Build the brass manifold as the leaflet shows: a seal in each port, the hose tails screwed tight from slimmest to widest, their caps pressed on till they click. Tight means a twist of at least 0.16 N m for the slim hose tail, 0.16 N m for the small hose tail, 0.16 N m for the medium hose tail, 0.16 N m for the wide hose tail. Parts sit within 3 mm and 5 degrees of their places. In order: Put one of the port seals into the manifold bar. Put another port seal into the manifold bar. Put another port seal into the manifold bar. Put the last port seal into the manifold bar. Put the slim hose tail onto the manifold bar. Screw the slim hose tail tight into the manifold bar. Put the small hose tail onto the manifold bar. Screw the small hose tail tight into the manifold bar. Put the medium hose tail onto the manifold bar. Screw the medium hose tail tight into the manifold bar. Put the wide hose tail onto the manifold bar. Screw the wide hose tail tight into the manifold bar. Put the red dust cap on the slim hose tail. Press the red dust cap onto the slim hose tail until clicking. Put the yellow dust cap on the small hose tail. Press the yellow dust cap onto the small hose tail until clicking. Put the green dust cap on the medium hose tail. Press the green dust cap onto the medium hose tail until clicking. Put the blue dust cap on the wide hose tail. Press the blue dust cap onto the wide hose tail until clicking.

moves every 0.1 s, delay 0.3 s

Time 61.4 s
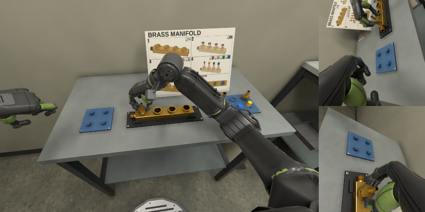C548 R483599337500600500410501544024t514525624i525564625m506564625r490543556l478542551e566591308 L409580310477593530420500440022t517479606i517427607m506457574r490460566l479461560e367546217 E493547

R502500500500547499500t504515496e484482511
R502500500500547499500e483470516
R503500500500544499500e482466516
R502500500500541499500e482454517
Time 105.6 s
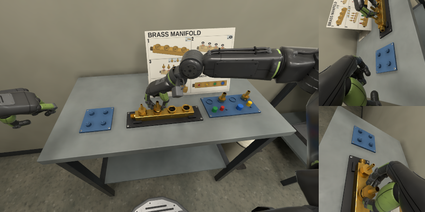C548 R499598339500600500405500530025t515524624i524564625m506564625r490542556l478541551e592538308 L409580310477593530420500440022t517479606i517427607m506457574r490460566l479461560e367546217 E493547

R502500499500508500500
R502500500500517500500e498486498
R502500500500525499500e496486499
R502500500500531499500
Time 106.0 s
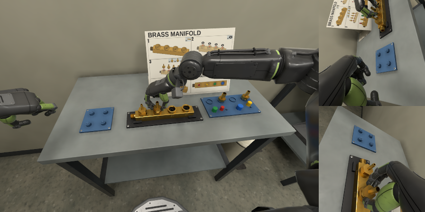C548 R499599339500600500406500534025t515524624i523564625m506564625r490543556l478542551e592537308 L409580310477593530420500440022t517479606i517427607m506457574r490460566l479461560e367546217 E493547

R503500500500537500500e490499504
R503500500500543500500
R503500500500546500500
R503500500500547500500e466491511
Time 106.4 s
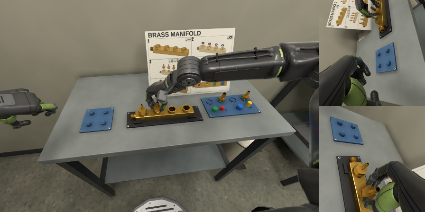C548 R499599339501600500429501570025t515524624i523564625m506564625r490543556l478542551e590533308 L409581310477593530420500440022t517479606i517427607m506457574r490460566l479461560e368546217 E493547

R503500500500547500500
R503500499500547499500
R503500499500547499500e455493508
R503500499500547500500
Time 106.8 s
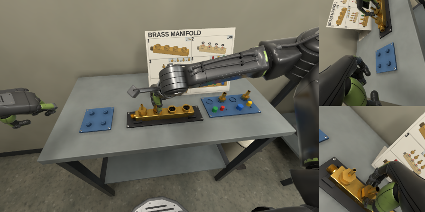C548 R499599340500600499490501599025t515524624i523564625m506564625r490543556l478542551e578531312 L409580310477593530420500440022t517479606i517427607m506457574r490460566l479461560e368546217 E493547

R503499499500547500500e459499504
R503500498500547499500
R503500498500547499500e464503501
R503500498500547499500e465492496
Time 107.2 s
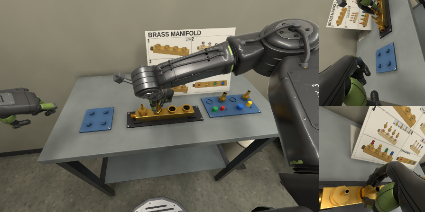C548 R500599339499600499556501583025t515524624i523564625m506564625r490543556l478542551e560530315 L410580310477593530420500440022t517479606i517427607m506457574r490460566l479461560e368546217 E493547

R503500498500542500500e469486493
R502500498500536500500m500493498e476492494
R502500498500524500500
hold
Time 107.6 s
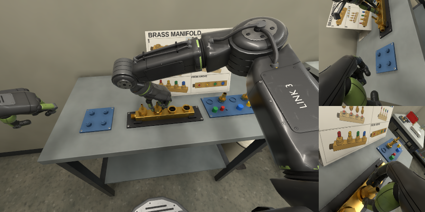C548 R500599339500600500596500529025t515524624i523564625m506563625r490543556l478542551e546528314 L410581310477593530420500440022t517479606i517427607m506457574r490460566l479461560e368546217 E493547

hold
R500499498t501516496i499492498m500494498
R499499498t500507499i499497499m500497499
Rt500499500i500501500m500501500
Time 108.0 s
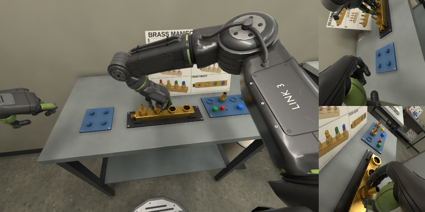C548 R500599339500600500600500508025t515524624i523563625m506563625r490543556l478542551e543527313 L410580310477593530420500440022t517479606i517427607m506457574r490460566l479461560e368546217 E493547

R499498499500498501500t500497500i500502500m500502500
R499492499500493501500t500496500i500503500m500504500
R500485499500485501500e505485496
R501487499500470500500t500500499e512482495
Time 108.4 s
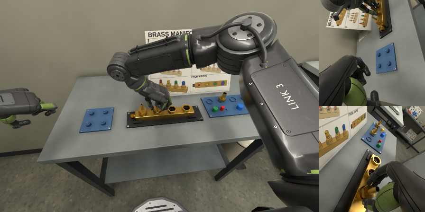C548 R500598338500600500600500509029t515522624i524566625m506566626r490543556l478542551e542527313 L410580310477593530420500440022t517479606i517427607m506457574r490460566l479461560e368546217 E493547

R502494500500457500500t500502500i500503500m500503500r500499502l500499501e520484496
R502499499500450500500r500500504l501497503e528488497
R501499499500449501500r500499504l501498506
R501499499500448501500i500501500r500497504l501498505e538493497
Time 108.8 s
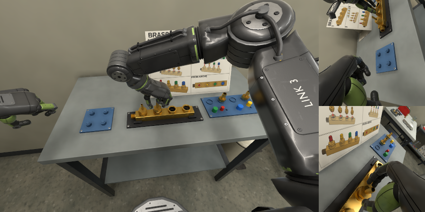C548 R500595339500600499588501548033t515521624i523568625m507569626r490543557l478542551e548521312 L410580310477593530420500440022t517479606i517427607m506457574r490460566l479461560e368546217 E493547

R501498500500449500500r500497504l500500502
R501499499500449500500r500499505l500500502
R501500499500449501500l500500502e548507493
R501499499500449501500r500500502
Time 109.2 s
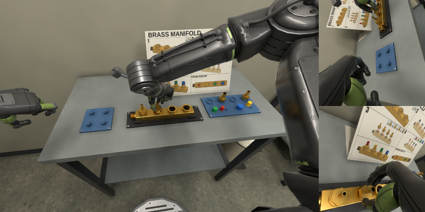C548 R500595339500600499529501596034t515522624i523571625m507571626r490540562l479539556e564518310 L410580310477593530420500440022t517479606i517427607m506457574r490460566l479461560e368546217 E493547

R502499499500450501500r500500501l500500502e543511490
R502499499500455501500e532507490
R501499500500461501500e521504492
R500499500500464501500
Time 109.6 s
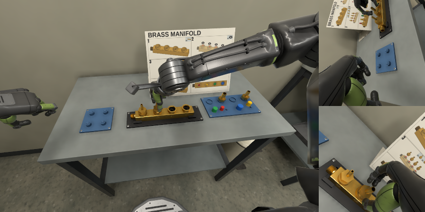C548 R499595339501600500455501589034t515522624i523571625m507571626r490540566l478539559e583522307 L409580310477593530420500440022t517479606i517427607m506457574r490460566l479461560e367546217 E493547

R501499501500465501500
R501499501500466501500e513532505
R502499501500466500500e511547509
R502500500500462500500e502555512
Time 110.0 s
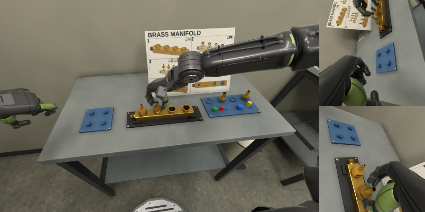C548 R499595339501600500415500552034t515522624i523571625m507571626r490540566l478539560e591525305 L409580310477593530420500440022t517479606i517427607m506457574r490460566l479461560e367546217 E493547

R502499500500458500500e490549513
R502500499500454500500
R501499499500451500500
R500499499500449500500
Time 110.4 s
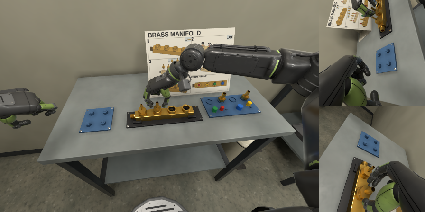C548 R499595339501600500400501499034t515522624i523571625m507571626r490540566l478539560e591546309 L409580310477593530420500440022t517479606i517427607m506457574r490460566l479461560e367546217 E493547

R500499499500448500500
R500500499501448500500e450497512 Le500500500
R501499499501448500500
R501499499501448499500e448492506
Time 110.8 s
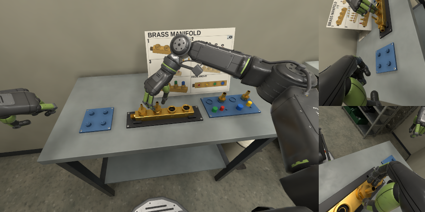C548 R499595339500600500427500432034t515522624i523571625m507571626r490540566l478539560e576553316 L409580310477593530420500440022t517479606i517427607m506457574r490460566l479461560e367546216 E493547

R501500499501449499500e451482502 Le499503501
R501499500501454499500e458476499
R502498500501462499500e468477497
R502498500501476499500
